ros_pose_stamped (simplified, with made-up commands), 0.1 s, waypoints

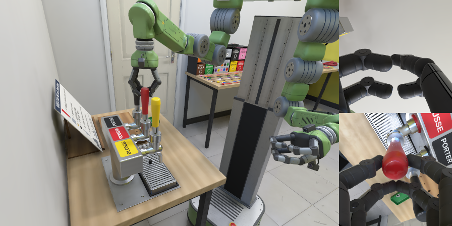R 599 -174 357, -1 0 -100, 71 -70 0, 24, tips 18 -20 146, 18 20 145, -18 5 140, -18 -5 140. L 522 282 293, 92 -36 -16, 40 85 35, 0, tips 0 0 147, 18 -11 108, -18 -11 108, -18 11 108. Base. Camera 1010 352 605, -64 -62 -45, -71 70 4
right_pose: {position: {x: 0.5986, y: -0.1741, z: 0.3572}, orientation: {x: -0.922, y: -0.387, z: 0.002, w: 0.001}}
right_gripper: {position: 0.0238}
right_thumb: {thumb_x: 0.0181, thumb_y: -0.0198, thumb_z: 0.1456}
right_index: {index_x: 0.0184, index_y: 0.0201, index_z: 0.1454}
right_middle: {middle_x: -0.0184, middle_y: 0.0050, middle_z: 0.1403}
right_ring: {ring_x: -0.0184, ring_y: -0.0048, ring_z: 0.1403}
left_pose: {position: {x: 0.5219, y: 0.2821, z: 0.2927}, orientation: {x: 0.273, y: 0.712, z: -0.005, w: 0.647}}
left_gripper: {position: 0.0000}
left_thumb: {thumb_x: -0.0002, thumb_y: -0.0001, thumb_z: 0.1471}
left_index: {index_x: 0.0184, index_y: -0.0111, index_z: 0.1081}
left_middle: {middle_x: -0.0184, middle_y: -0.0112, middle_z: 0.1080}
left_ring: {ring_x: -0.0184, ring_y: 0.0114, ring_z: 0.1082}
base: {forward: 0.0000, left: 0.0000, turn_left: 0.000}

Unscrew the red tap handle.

right_pose: {position: {x: 0.6038, y: -0.1772, z: 0.3584}, orientation: {x: -0.855, y: -0.519, z: 0.002, w: 0.000}}
right_gripper: {position: 0.0092}
right_thumb: {thumb_x: 0.0182, thumb_y: 0.0116, thumb_z: 0.1298}
right_index: {index_x: 0.0184, index_y: -0.0212, index_z: 0.1223}
right_middle: {middle_x: -0.0184, middle_y: -0.0188, middle_z: 0.1257}
right_ring: {ring_x: -0.0184, ring_y: 0.0190, ring_z: 0.1257}
left_pose: {position: {x: 0.5220, y: 0.2818, z: 0.2926}, orientation: {x: 0.273, y: 0.712, z: -0.008, w: 0.647}}
left_thumb: {thumb_x: 0.0005, thumb_y: -0.0011, thumb_z: 0.1466}
left_index: {index_x: 0.0184, index_y: -0.0118, index_z: 0.1096}
left_middle: {middle_x: -0.0184, middle_y: -0.0118, middle_z: 0.1078}
left_ring: {ring_x: -0.0184, ring_y: 0.0105, ring_z: 0.1093}
base: {forward: 0.0000, left: 0.0000, turn_left: 0.001}
